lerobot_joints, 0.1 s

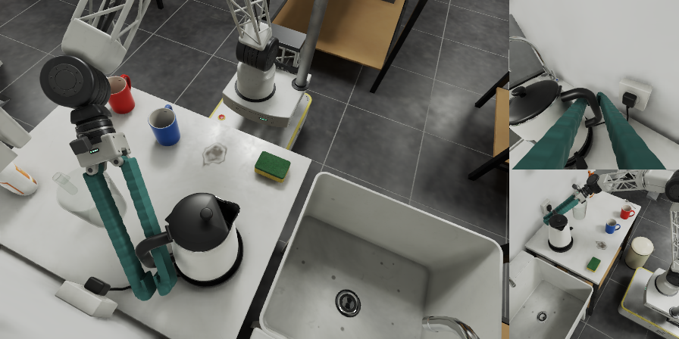R joints 3 21 98 69 44 100, 1054 206 132, 55 62 -56, 59 -76 -26, 14. Torso joints 183. Camera 1060 398 768, -46 -16 -87, -42 91 5
{"j1.pos": 3.5, "j2.pos": 20.8, "j3.pos": 97.8, "j4.pos": 69.3, "j5.pos": 43.9, "j6.pos": 100.5, "grip.pos": 8, "t1.pos": 182.5}

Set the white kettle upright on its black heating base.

{"j1.pos": 3.8, "j2.pos": 21.5, "j3.pos": 96.9, "j4.pos": 67.8, "j5.pos": 45.5, "j6.pos": 103.5, "grip.pos": 4, "t1.pos": 182.9}
